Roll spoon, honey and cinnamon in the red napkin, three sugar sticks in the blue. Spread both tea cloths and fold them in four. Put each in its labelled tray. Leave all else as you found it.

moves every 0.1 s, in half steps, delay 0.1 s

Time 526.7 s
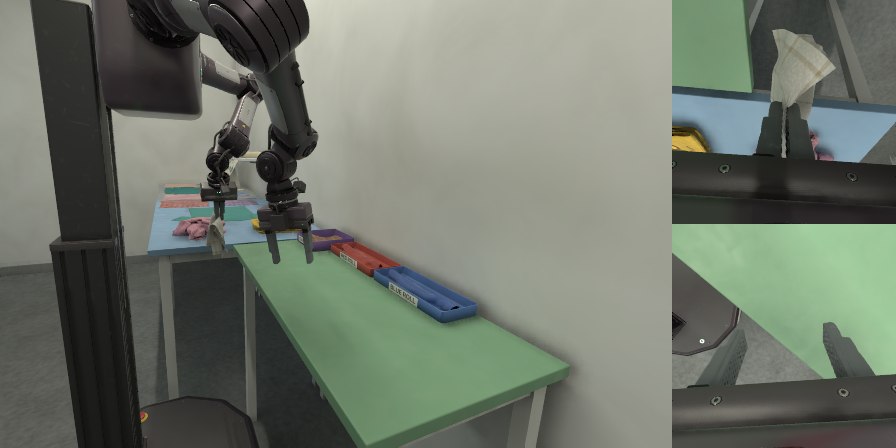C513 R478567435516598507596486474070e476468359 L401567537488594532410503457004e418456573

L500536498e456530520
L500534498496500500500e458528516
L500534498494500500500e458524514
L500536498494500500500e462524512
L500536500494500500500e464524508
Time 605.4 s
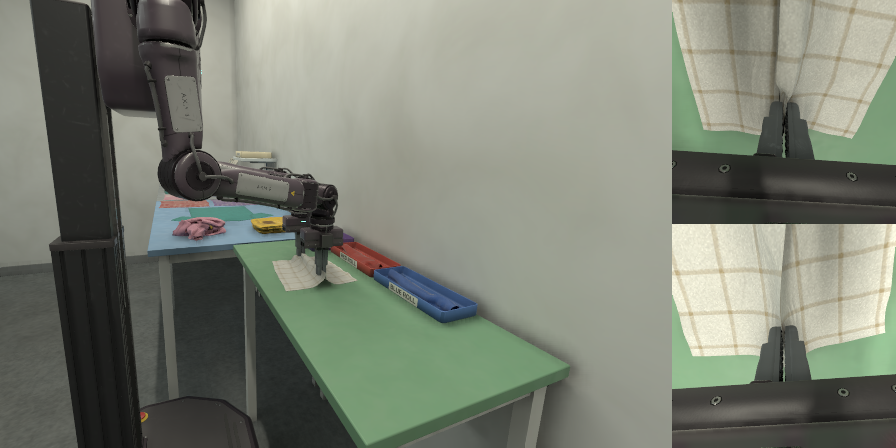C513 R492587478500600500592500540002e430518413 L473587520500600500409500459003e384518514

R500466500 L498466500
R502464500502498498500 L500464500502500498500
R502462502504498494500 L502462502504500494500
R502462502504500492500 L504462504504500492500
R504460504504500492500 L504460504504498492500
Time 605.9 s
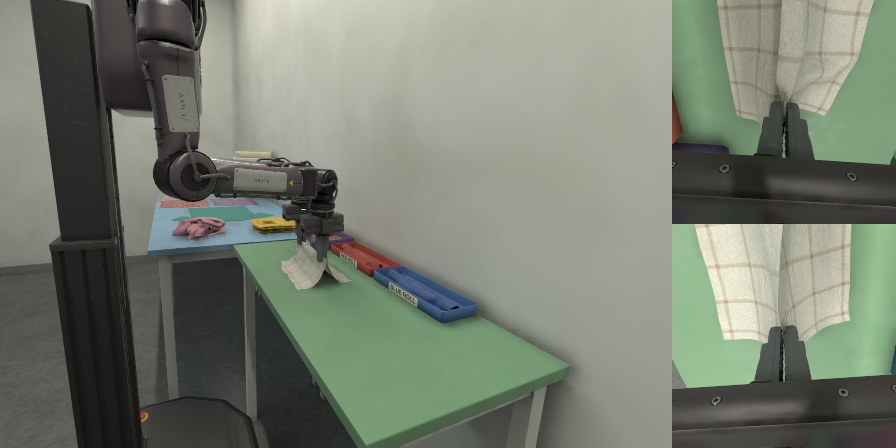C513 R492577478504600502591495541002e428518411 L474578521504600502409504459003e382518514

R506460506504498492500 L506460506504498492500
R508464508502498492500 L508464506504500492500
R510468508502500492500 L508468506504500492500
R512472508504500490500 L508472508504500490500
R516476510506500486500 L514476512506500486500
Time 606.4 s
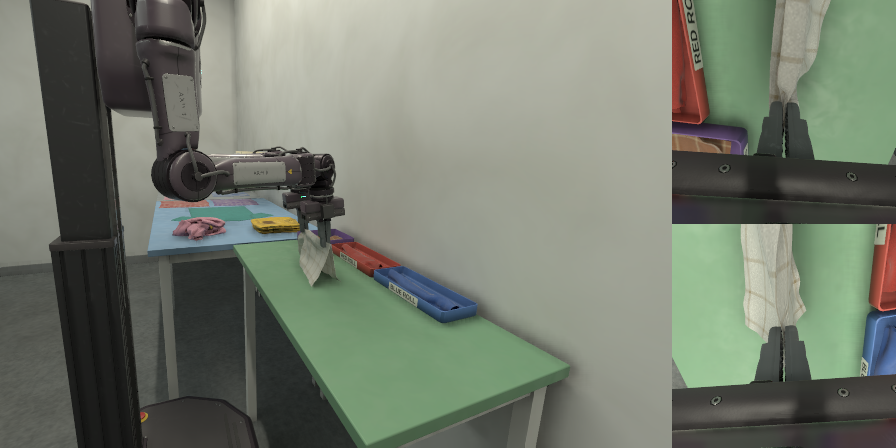C513 R495568481512599505590487541002e430518408 L476568523512599506410513459003e379518515

R522478516508498482500 L522478514508500482500
R532482520510498480500 L532480518508498480500
R540484524510500480500 L538484522508500480500
R546486526510500480500 L544486526508500480500
R546488526508498482500 L544490526508500482500e512494532
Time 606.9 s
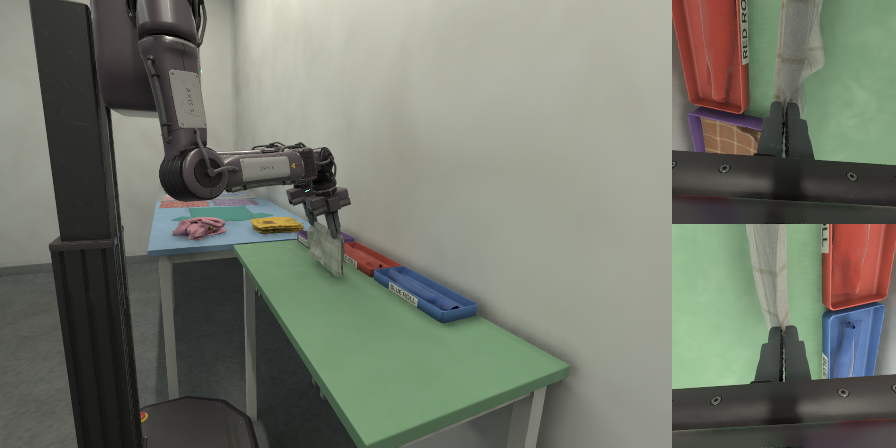C513 R505563487530595514586467540002e438517404 L485563528529595513414532460003e379517525

R528492516506498490500 L526492516506500488500
L506496504
hold
hold
hold
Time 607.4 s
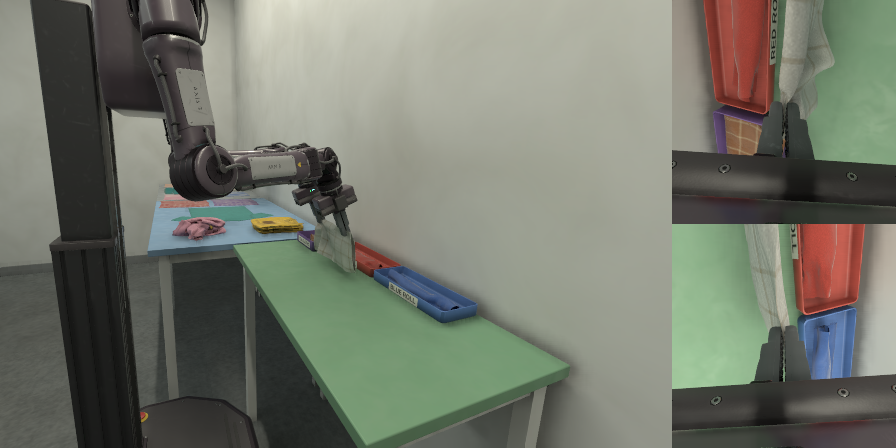C513 R509562489533593517584463540002e441516404 L489563531534593516416538461003e380516527

hold
R500500500
R500500500 L500498500
hold
hold
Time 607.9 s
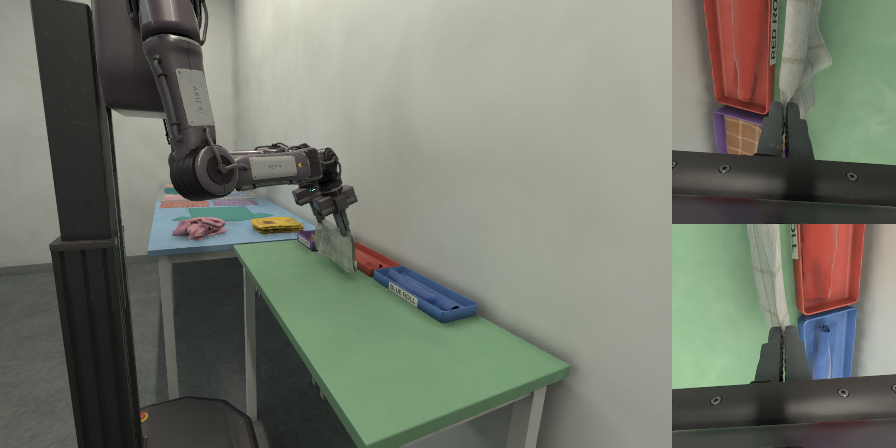C513 R509563489533593516584463540002e441516404 L489563531534593516416537461003e380516527

L498500498
hold
hold
hold
hold
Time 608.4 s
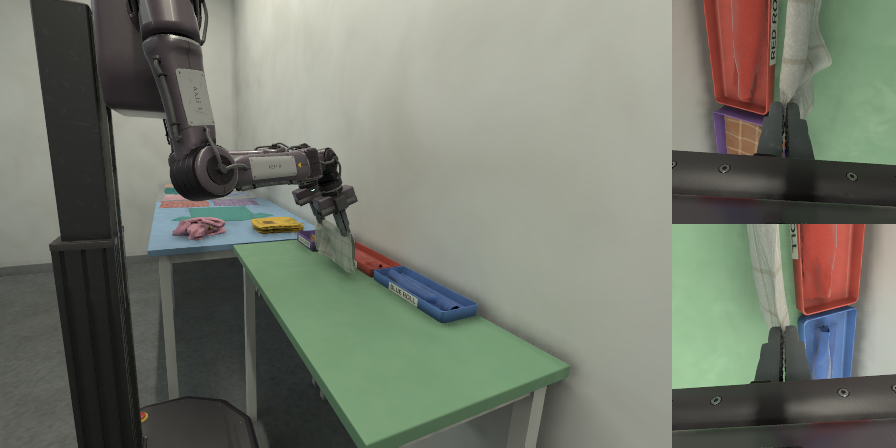C513 R509563489533593516584463540002e441516404 L489563531534593516416537461003e380516527

hold
hold
hold
hold
hold
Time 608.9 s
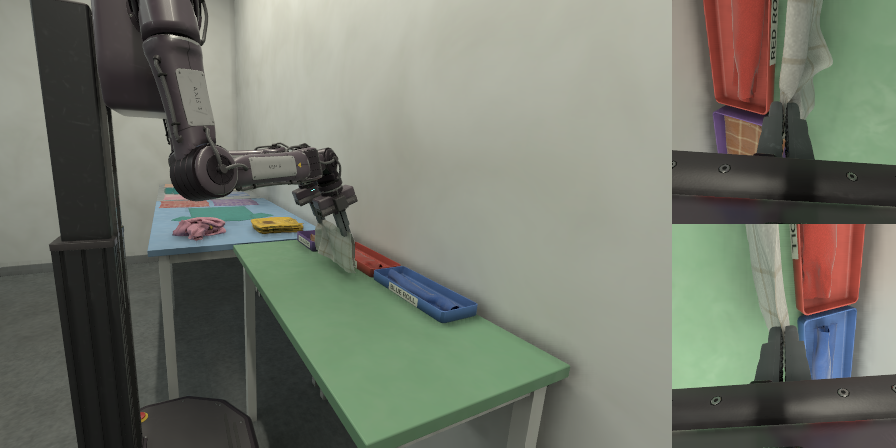C513 R509563489533593516584463540002e441516404 L489563531534593516416537461003e380516527

hold
hold
hold
hold
hold
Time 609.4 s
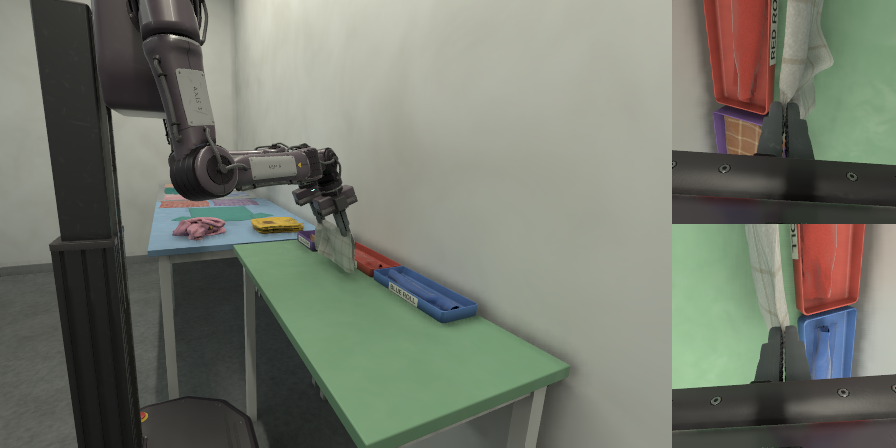C513 R509563489533593516584463540002e441516404 L489563531534593516416537461003e380516527

hold
hold
R496510498500500496500e498500498 L496510498500500498500
R492522496e498500490 L492522496502500496500
R488526494502500496500 L488526496502500496500
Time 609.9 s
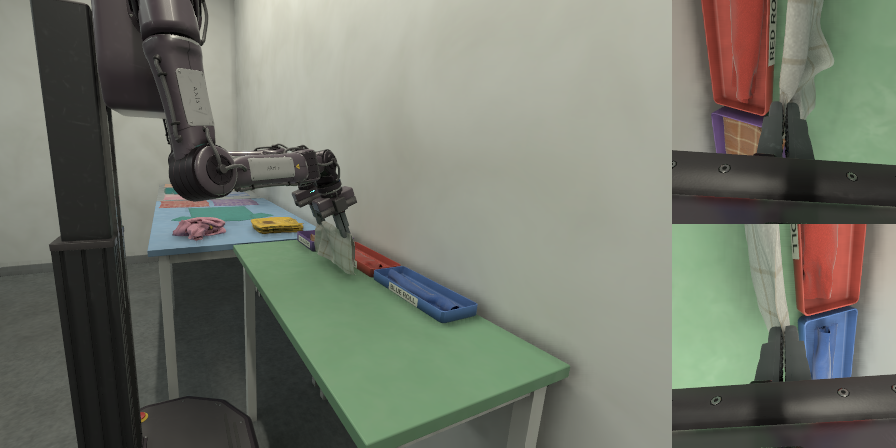C513 R508565489535592516583462540002e440516403 L489565530535592516416539461003e379516529

R488524494504500496500 L488524496502500496500
R486522492502500496500 L488520492502500494500
R486518492502500494500 L486518492502500494500
R484514492502500494500 L484514492502500496500
R482512492502500494500 L480512490502500496500
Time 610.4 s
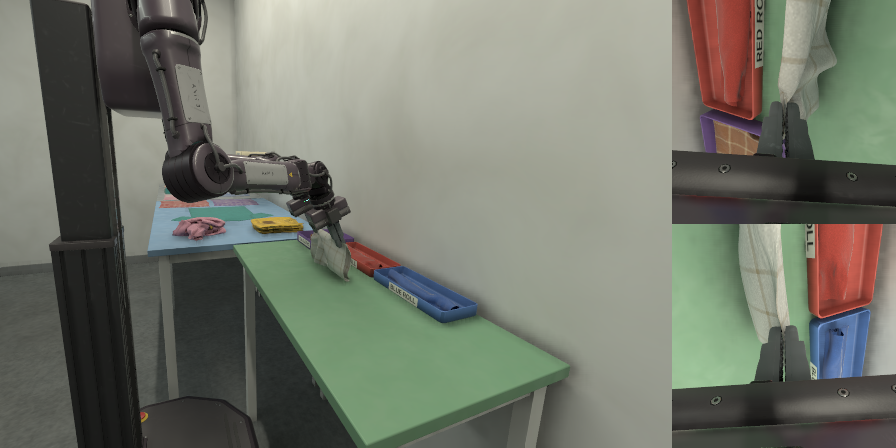C513 R505571487539590518582457539002e441515397 L485571529539590518418543462003e375515534

R478510490502500494500 L478510490502500494500
R474508488504500496500 L474510488502500494500
R472510488504500496500 L474508488502500494500
R474510488502500494500 L472508488504500494500
R476508488502500494500 L474510488
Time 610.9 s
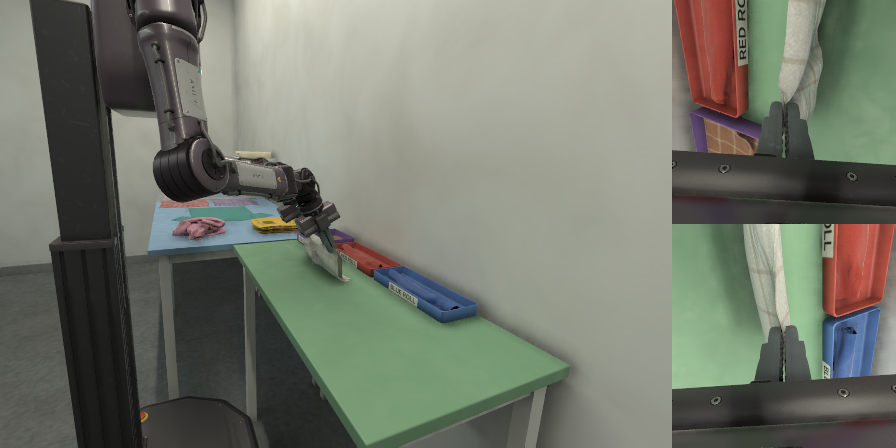C513 R498574484543588521579452538002e441514390 L478574526543588520421548463003e369512540

R476510488502500494500 L476510488502500496500
R476512488502500494500 L476512488502500494500
R478512490502500494500 L476514488504500494500
R476514488502500494500 L478514488504500494500
R476514488504500494500 L478514490502500494500
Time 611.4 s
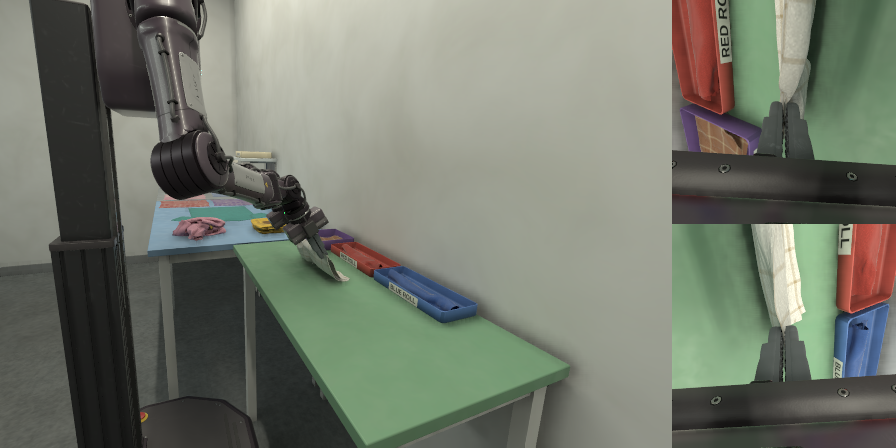C513 R492578481548585522577447537002e443512384 L472578523547585522423553464003e366509545

R478516490504500494500 L478516490502500494500
R478516490502500494500 L476516490504500494500
R478516490502500494500 L478516490504500494500
R480516490502500494500 L480516490502500494500
R480516490502500494500 L480516490502500494500
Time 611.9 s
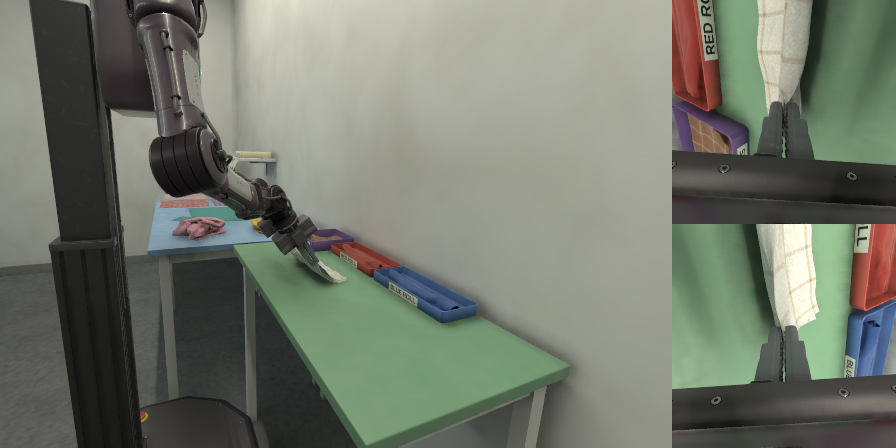C513 R486583478552582525574442535002e444511382 L467583520552582524426558465003e364508546

R480514490504500494500 L480514490504500494500
R480514492504500494500 L480514490504500494500
R480514492502500494500 L480514490502500494500
R480514492502500496500 L482514490502500494500
R482512490502500496500 L482514492502500494500
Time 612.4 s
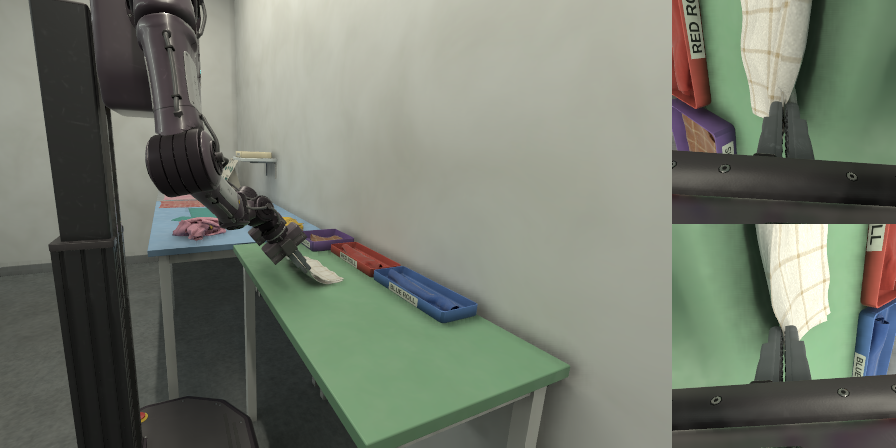C513 R481587476556578527571438534002e442511382 L462587518557578526429562467003e363508545

R482512490502500494500 L482512492502500494500
R482514492502500494500 L482512492504500496500
R484512492504500494500 L484512492504500496500
R486510492502500494500 L486510492502500494500
R490506494 L490506494
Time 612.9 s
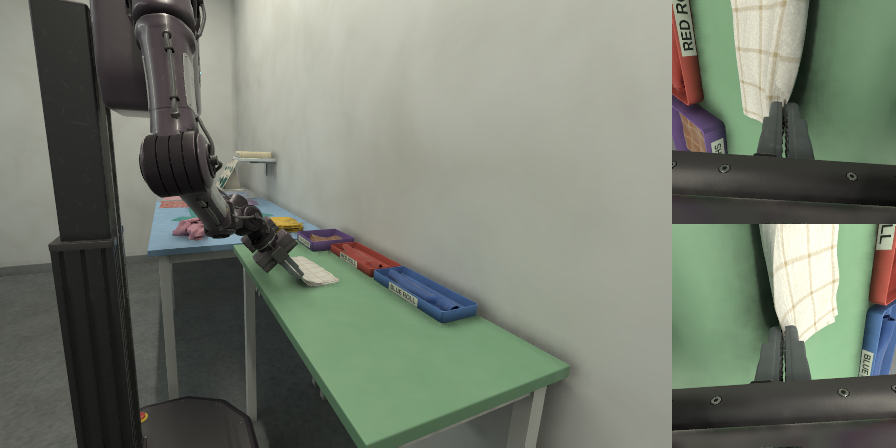C513 R477591474560575529567433532002e440511382 L457591516560575528432566468003e362509543

hold
hold
hold
hold
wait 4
R498500500502500500500
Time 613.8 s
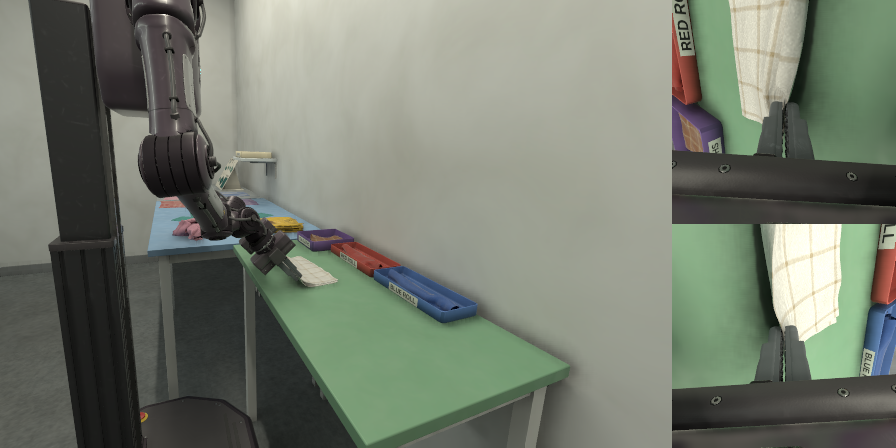C513 R477591474560575528567433532002e439512382 L457591516561574528433567468003e362509543

hold
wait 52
R500500498500500500510 L498500500500500500510
R500502498500500500507 L498502500500500500507
hold
R498500500500500500512 L498502498500500500511
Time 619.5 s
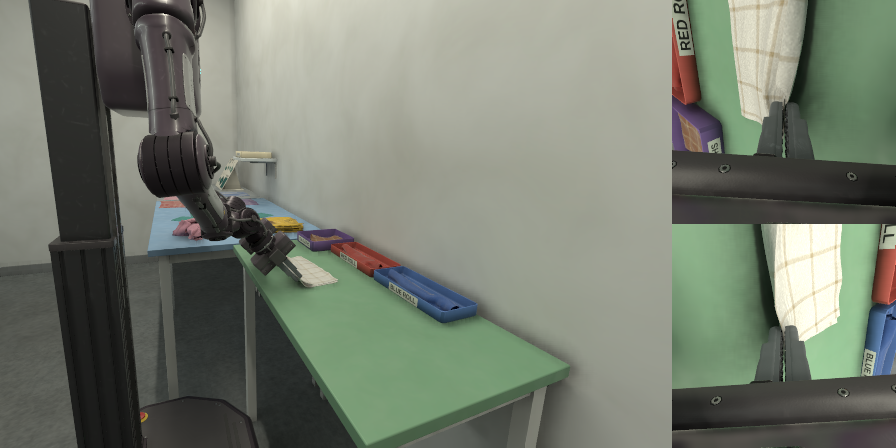C513 R477591474560575529567433532002e439512382 L457591516560575528432567468003e362509543

R496500500
R496502498 L498502498
hold
R496502498 L496500498
R494500498 L494500496
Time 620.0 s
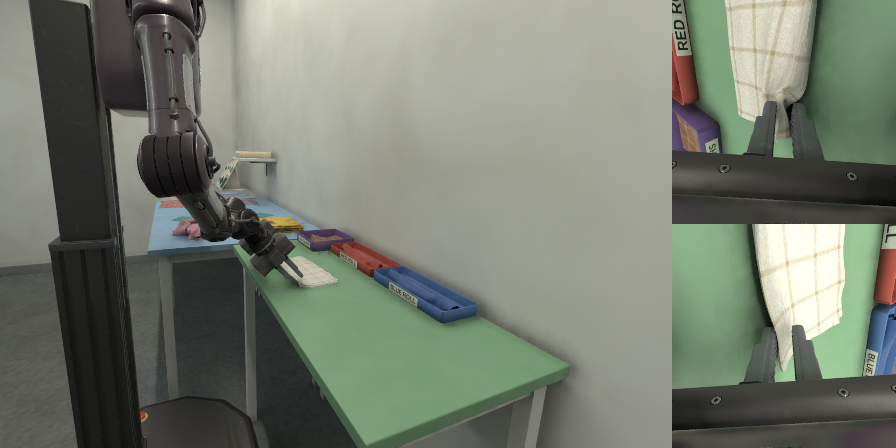C513 R476592474560575529567433532014e439512382 L457592516560575528432566468014e362509543

R490500496 L490500496
R486500494 L486500494
R482500492 L482500492
R478498490 L478500488
R474498486 L474500486
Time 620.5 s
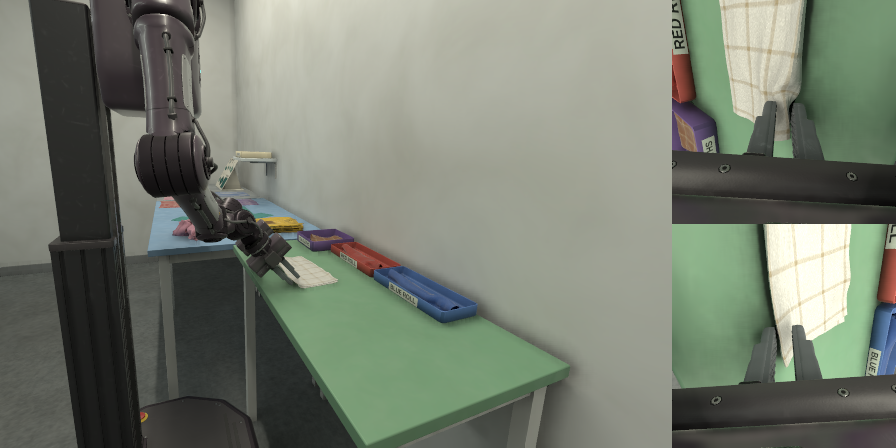C513 R473592472560575529567433532014e438512381 L453592514560575528432566468014e360509542

R470500484 L470498486
R468500486 L468498486
R480498492 L478500490
hold
R500500498
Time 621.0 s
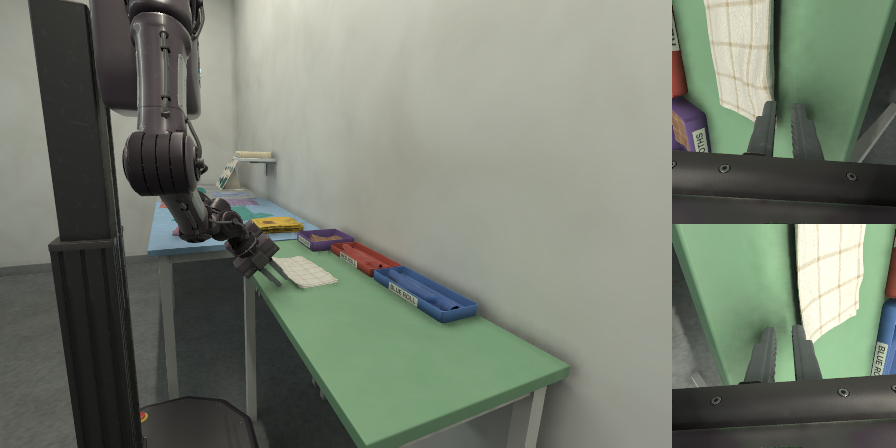C513 R467592469560575529567433532014e435511380 L447592511560575528432567468014e357508542

hold
hold
hold
hold
R496498498 L498498498
L498498498
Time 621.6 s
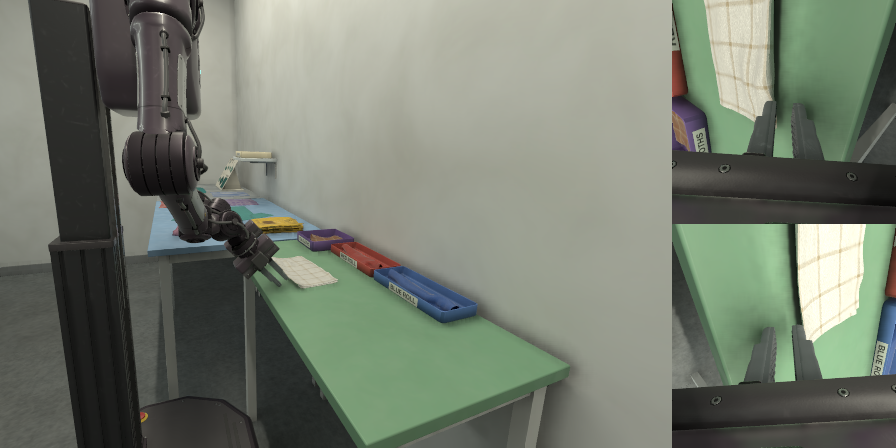C513 R467592469560575529567433532014e435511380 L447592511560575528432567468014e357508542

hold
hold
R498482488500506506505 L498482496494494504504
R498464476502510514510 L498466494486488506507
R498460472502512518500 L498464494484486508500
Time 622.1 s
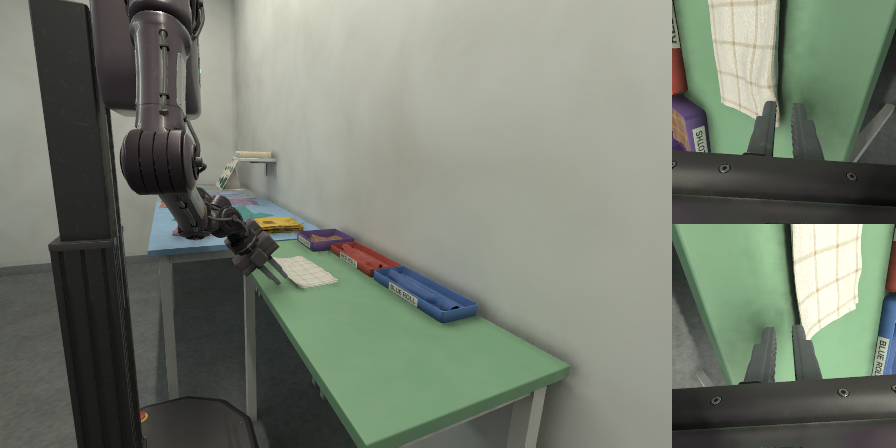C513 R466588467557578527572437529015e436510376 L447588510557578527432563462017e356508542

R500462472502512518515 L500466494484484510507
R500468476502512518500 L502472492484484510500
R502472478502512516504 L502478492484486508506
R504476478502512514500 L502482492484482508500
R504480478500512512503 L504484494486476508506
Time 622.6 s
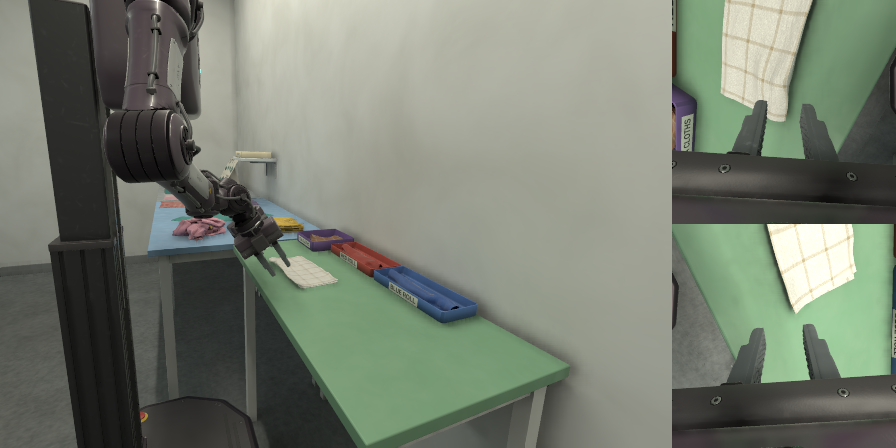C513 R467580460547586522584449519034e437504367 L447582509546586522435550443030e354507542

R504482480500510510500 L510486492486474508500
R506484482502510510504 L514488492486474508506
R506484482502512510500 L516488492486474508500
R506484482500510510504 L520490492486474508505
R504486482500510510500 L522490492484474508500
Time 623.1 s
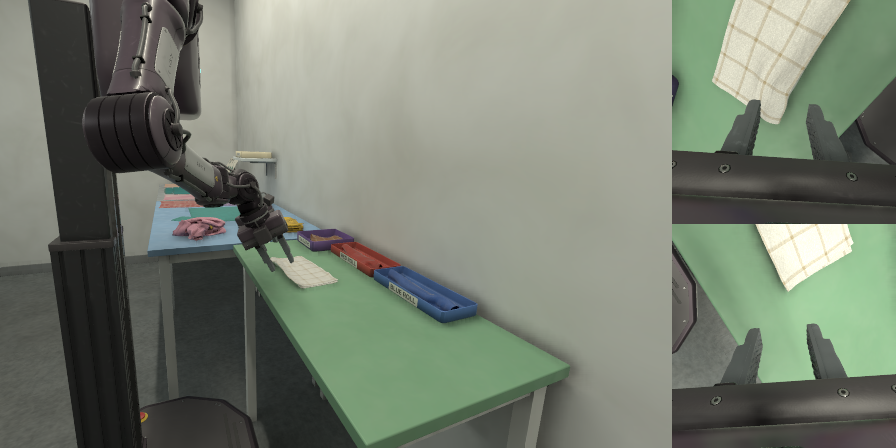C513 R469575455540590518590458510045e435500362 L452578506534592520449536422047e358512534

R504488482500510510503 L522490492484474508506
R504488484502510510500 L522492492486474508500
R504488484502510510504 L524494492486474508506
R504488484500510510500 L524494494486474508500
R504490482500512510503 L524494492486474508506
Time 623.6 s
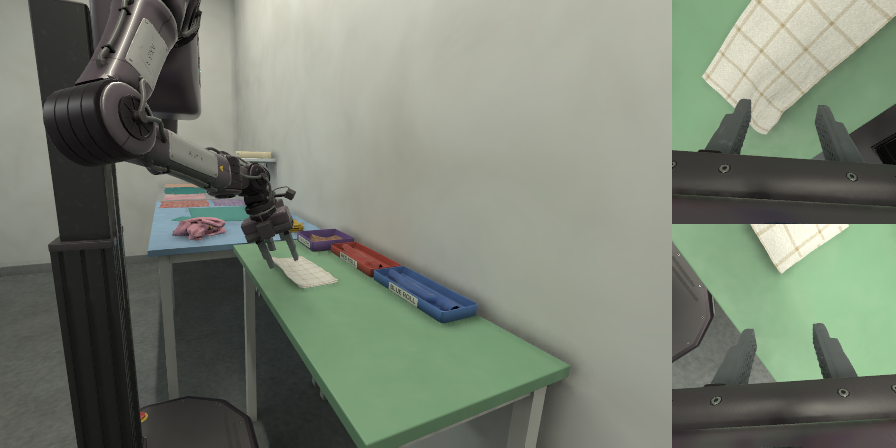C513 R471572450532593515594467500052e426499359 L459577504522597513469520407059e364516522

R506490484500512510500 L522496492486474508500
R506490482500510508503 L520498494486474506503
R506492482500510508500 L520500496490474506500
R506492482500510506500 L520502494494472506503
R506490482500508506500 L520504496494472504500
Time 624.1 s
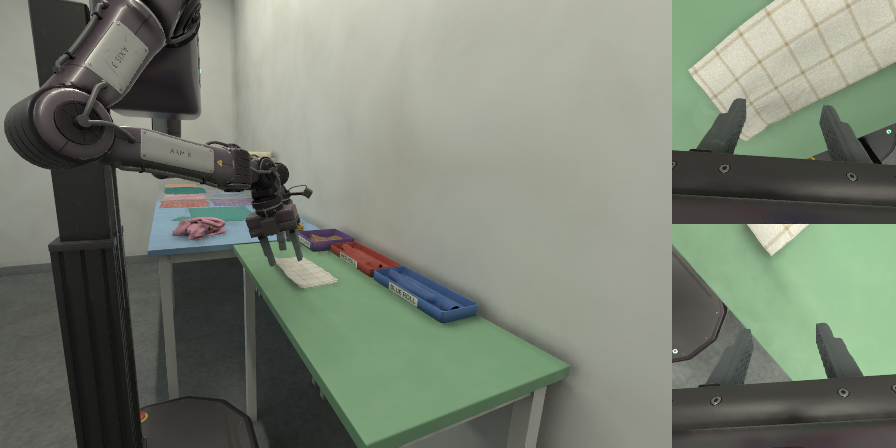C513 R473570445526596512596475490058e410501364 L465576502513599507493508401071e373518514

R506492482500508506505 L518506496494472504500
R506492482498508506500 L516508496494472506500
R506492482498508506500 L518510496496472506505
R508494482500510506500 L518514496496472506500
R508494482500510506505 L516516496494472504503
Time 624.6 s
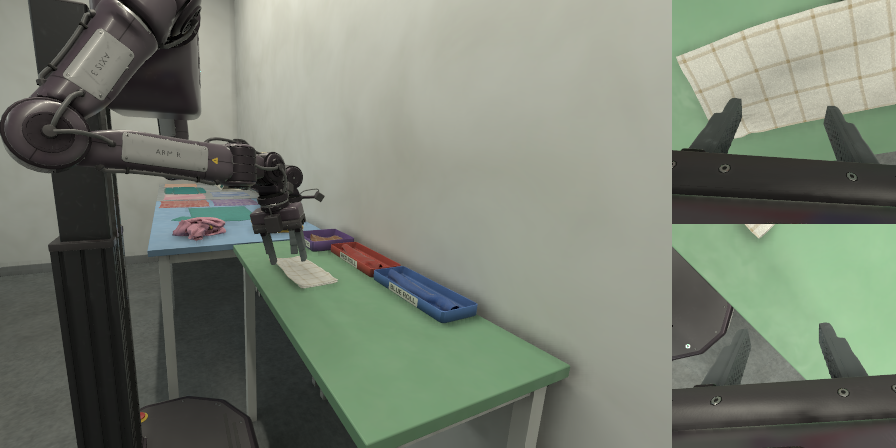C513 R475568440521597510597481482063e396504375 L471580501506600505520503402076e383518509

R506494482498508506500 L518516498494472504500
R504494482498508504500 L516516496496474504500
R502496488 L510510498498484502500
R500498496500502502500 Le498500506
Le488504518
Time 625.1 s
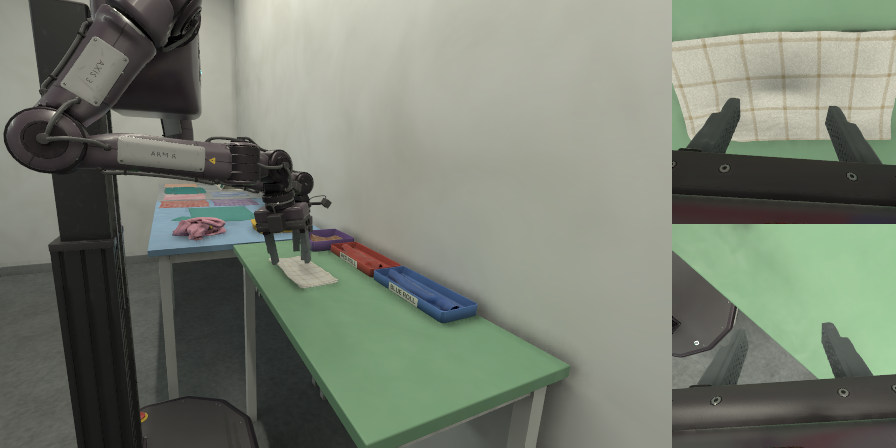C513 R477567436518598509596485477068e391505384 L475583500502600502537501407079e388517504

R498498502500500500503 L496500502500500500503e490504516
R502498496498502500500 L502506500498492502500e502500502
R506496488498506504500 L512516498496480504500
R504498488500506504500 L512514496496482504500
hold
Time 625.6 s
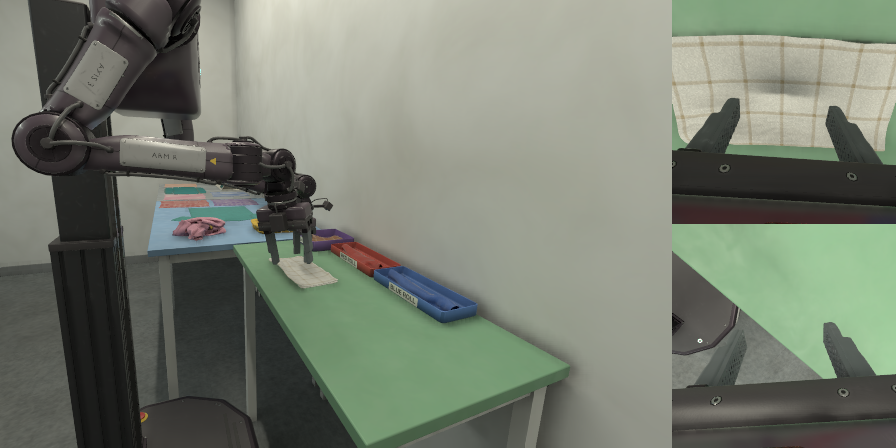C513 R478567434516598508596487474071e390506389 L477586500500600500547500411082e390517504

hold
R496498500 L496498500500500498500
hold
hold
L500498500
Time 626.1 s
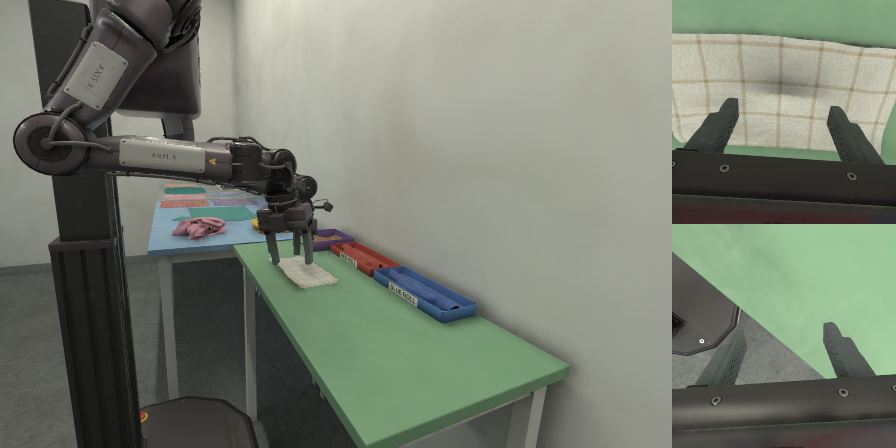C513 R478567434516598508596487474071e390506389 L476586500500600500547500412082e390517504

hold
hold
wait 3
R498498502 L498500504
hold
hold
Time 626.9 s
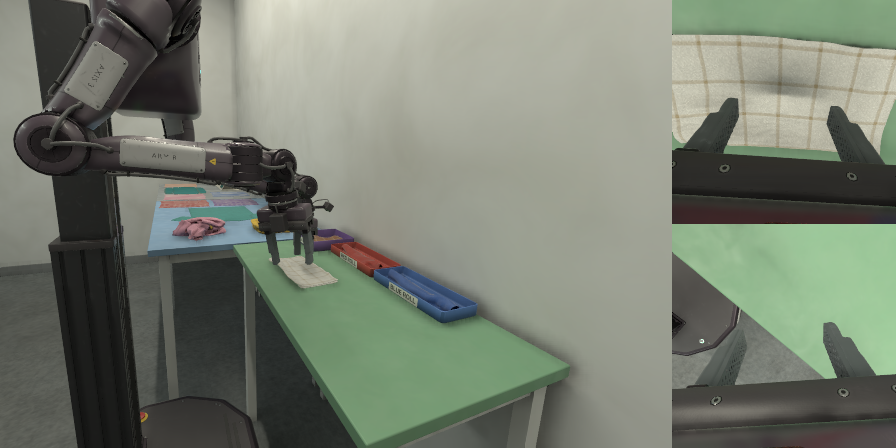C513 R478567434516598508596487474071e390506389 L477586500500600500547500412082e390517504

L498498500
hold
Le496502508
hold
L496510502e496500504
L494526504500498500500e498500496
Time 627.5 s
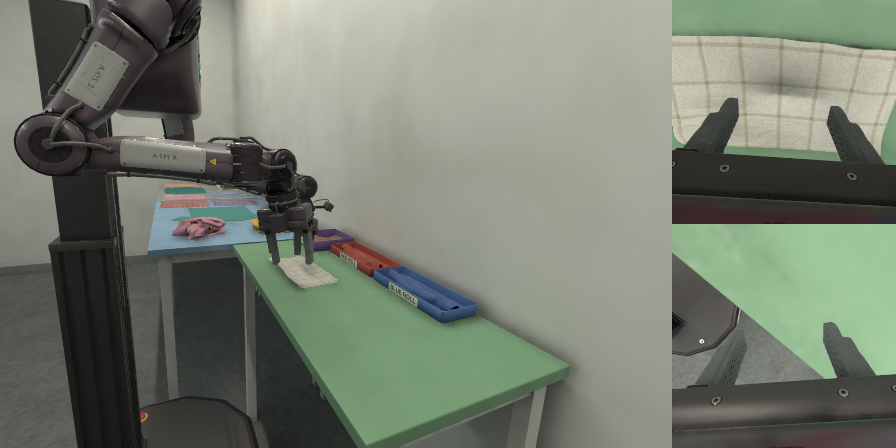C513 R478567434516598508596487474071e390506389 L477586500500600500547500412082e389517505

L494534506500496500500e502498490
L498530502e506498490
L498524502
L498518500
L498512500
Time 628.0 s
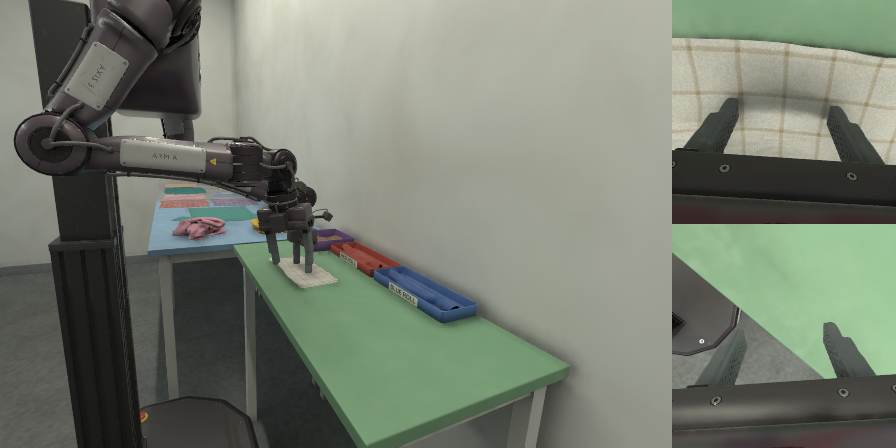C513 R478567434516598508596487474071e390506389 L476594501500600500548500413082e390517503

L498508500
hold
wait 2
L498502502500500500492
hold
hold
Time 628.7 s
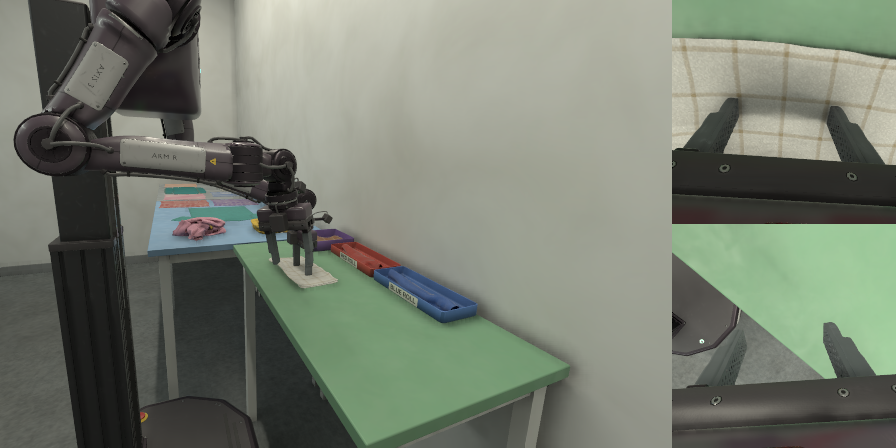C513 R478567434516598508596487474071e390506389 L476595501500600500549500413082e390516503

hold
hold
L496502500
L496502500500500500493
hold
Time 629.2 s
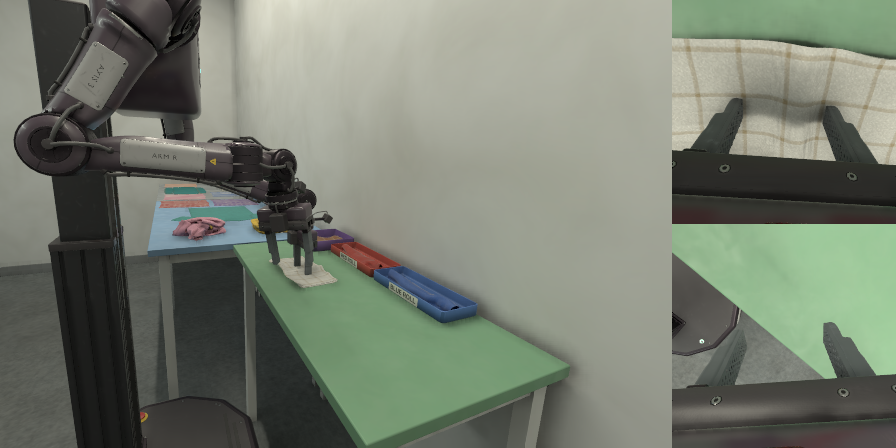C513 R478567434516598508596487474071e390506389 L476595501500600500549500413068e390516503

hold
hold
L496502500500500500492
hold
hold
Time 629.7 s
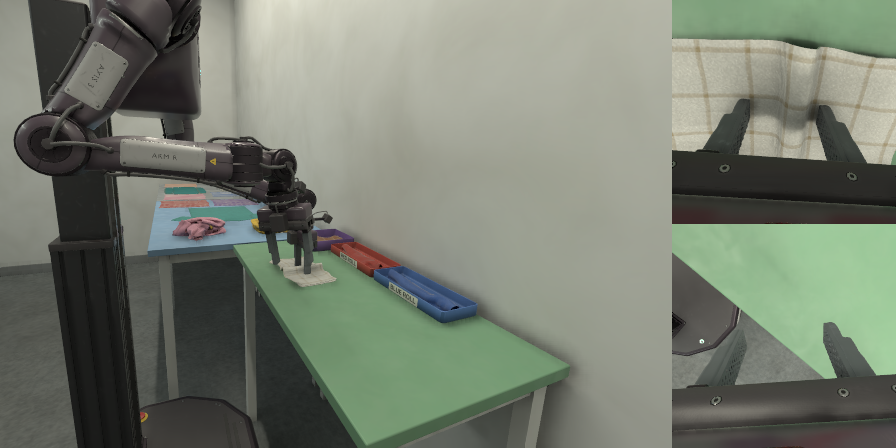C513 R478567434516598508596487474071e390506389 L476595501500600500549500413060e390516502

hold
L496502502500500500492
hold
hold
hold
L496502500500500500493
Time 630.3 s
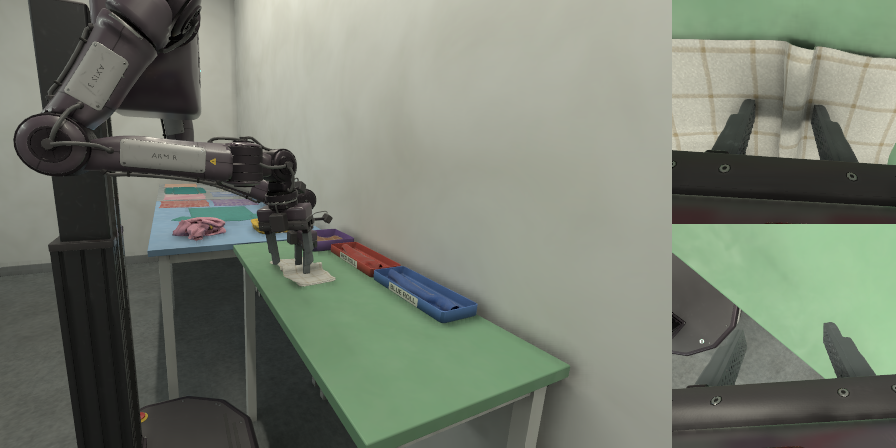C513 R478567434516598508596487474071e390506389 L476595501500600500549500413052e390517503

hold
hold
hold
L496502500500500502492
hold
hold
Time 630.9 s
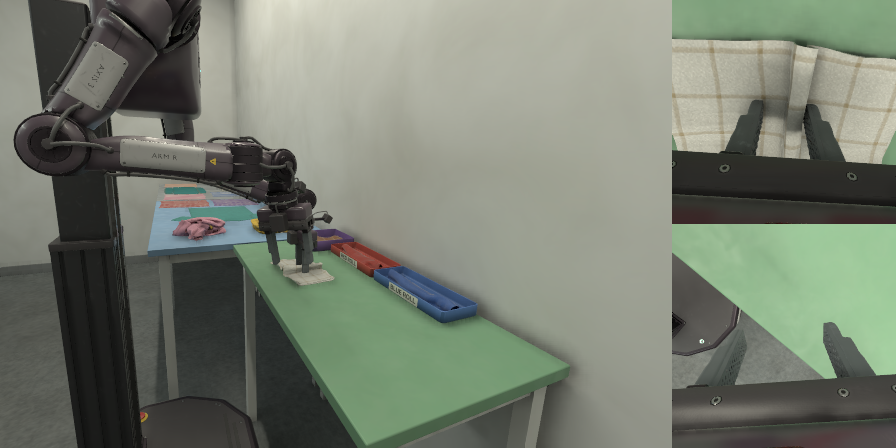C513 R478567434516598508596487474071e390506389 L476595501500600500549500413037e391516503

hold
L496502502500500500492
hold
hold
hold
L496502500500500500493
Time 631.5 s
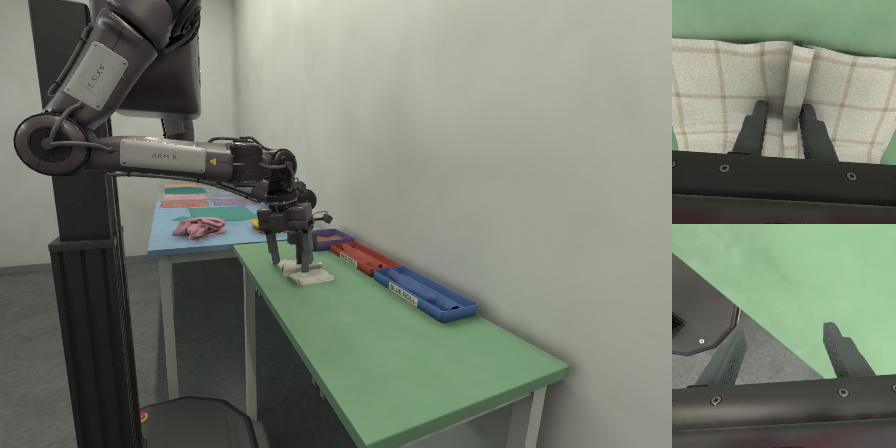C513 R478567434516598508596487474071e390506389 L476595501500600500549500413030e390516503

hold
L496502502500500500497
hold
L496502502500500500494
hold
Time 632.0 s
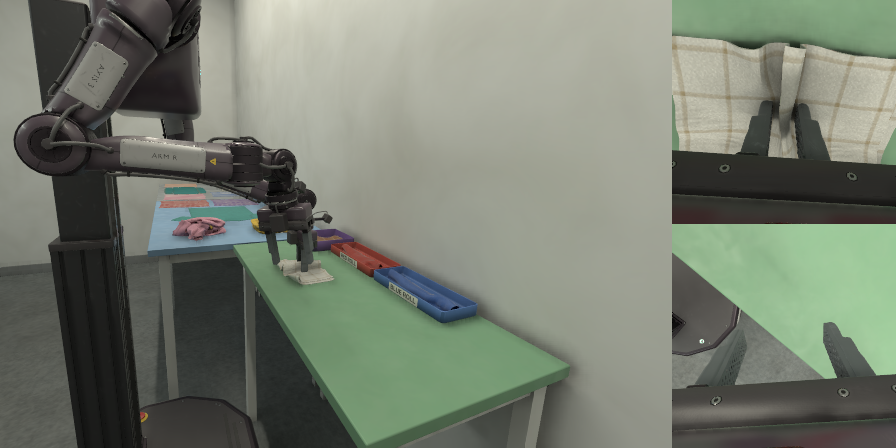C513 R478567434516598508596487474071e390506389 L476595501500600500549500413015e390516502

hold
hold
L496502500500500500494
hold
L496502502500500500497
hold
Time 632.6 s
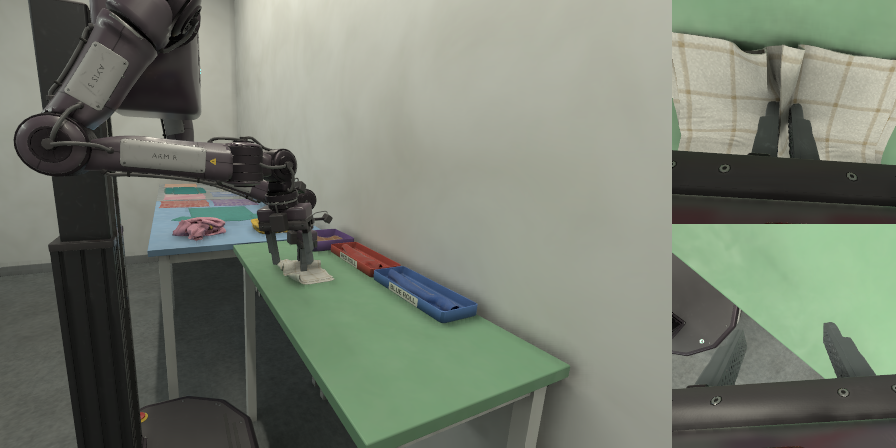C513 R478567434516598508596487474071e390506389 L476595501501600500549500413004e390516502

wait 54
L496500500
L496498500
L496494502
L498490502
L498486500
L498484500
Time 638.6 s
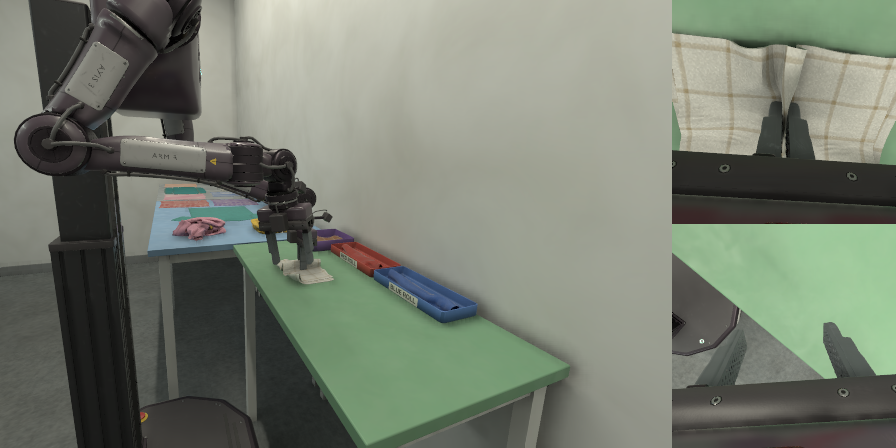C513 R478567434516598508596487474071e390506389 L476593501500600500549500413004e390517503

L498482500
L498478500
L498474500
L498474500
L498484500
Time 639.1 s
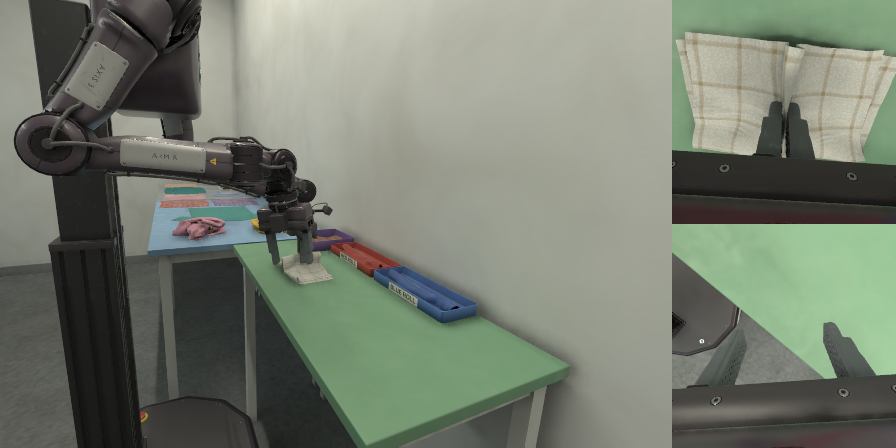C513 R478567434516598508596487474071e390506389 L476587501500600500549500413004e388517505

hold
hold
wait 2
L498488502
L498474502
L498470500
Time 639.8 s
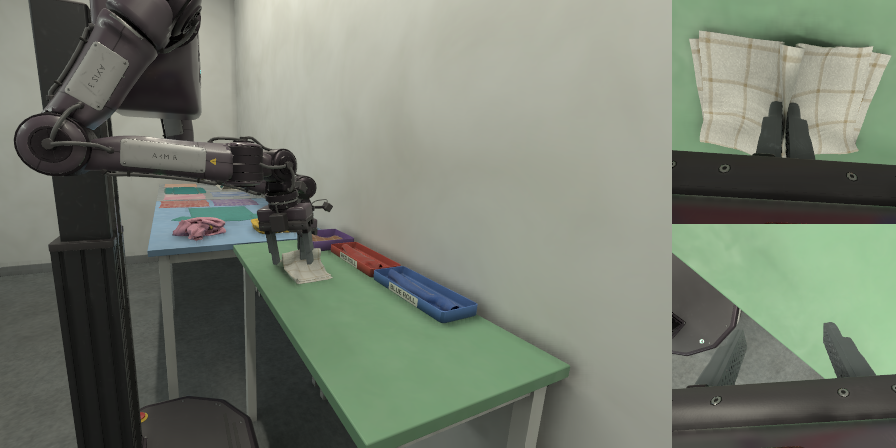C513 R478567434516598508596487474071e390506389 L476584501500600500549500413004e388517506

L498472500
L498472500
L498470500
L498470500
L498472502
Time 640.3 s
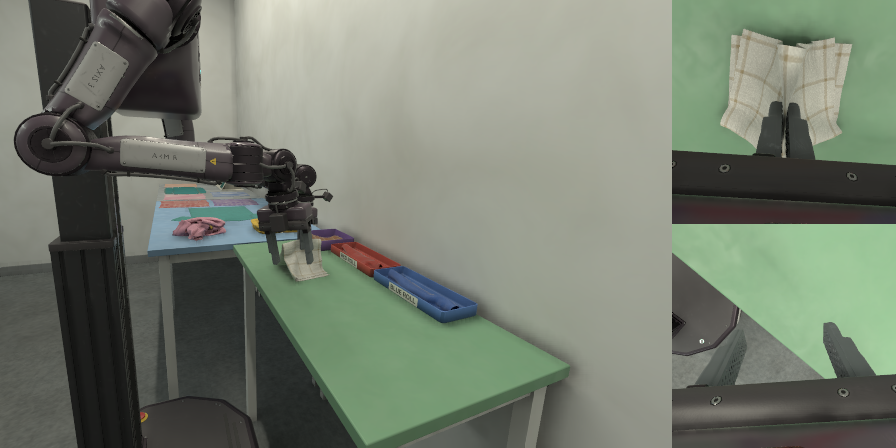C513 R478567434516598508596487474071e390506389 L476576501500600500549500413004e388517509

L498484502
L498494500
hold
hold
hold
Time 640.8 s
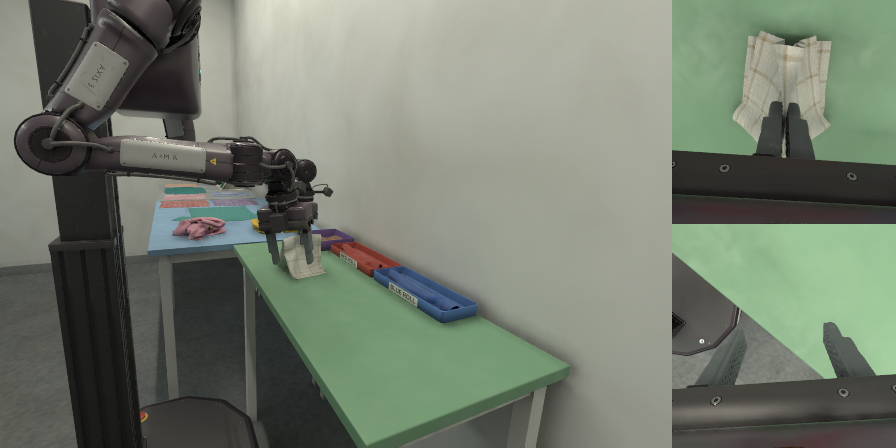C513 R478567434516598508596487474071e390506389 L476574501500600500549500413004e388517510

hold
hold
Le492502500
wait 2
Le494500498
hold
